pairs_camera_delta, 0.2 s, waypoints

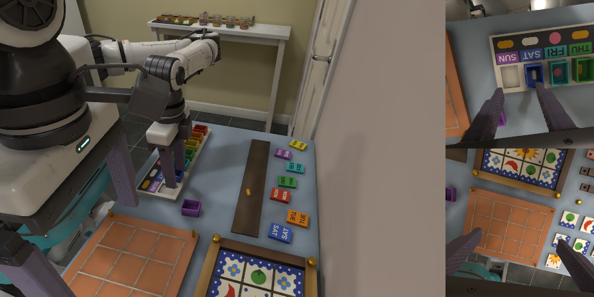R -141 113 304, -3 78 62, -14 61 -78, 128. L -117 64 635, -3 79 62, 22 -60 77, 55. Base. Camera 504, 3 -78 -62

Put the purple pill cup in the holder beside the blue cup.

R: position x=+0 y=+1 z=+0 | L: position x=+10 y=+10 z=-12 rotation rx=-0.5 ry=+14.5 rz=+11.5 | base forward=+0 left=+0 turn_left=+0.0
